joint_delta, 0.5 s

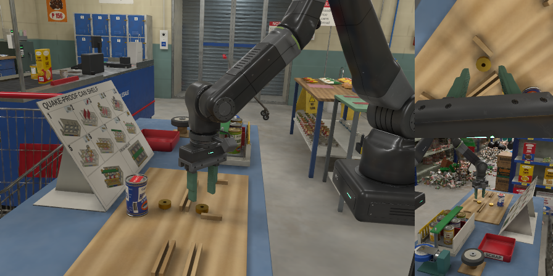R joints -29 50 81 0 50 -110, 562 202 65, 0 0 -100, 65 76 0, 51. Torso joints 503. Base. Camera 487 913 419, 9 -95 -29, -99 -11 4

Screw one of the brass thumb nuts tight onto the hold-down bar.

R502542506505451494460 B500500500
